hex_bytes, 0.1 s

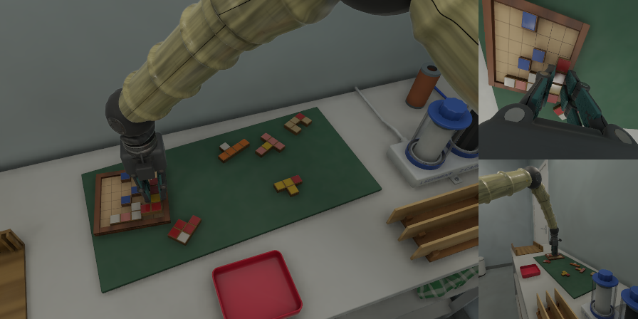R -183 671 473, 0 100 0, 98 0 21, 21. Camera 735, 1 77 64, 100 -1 0

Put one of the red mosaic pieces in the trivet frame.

8007FF8158008007FFDA7
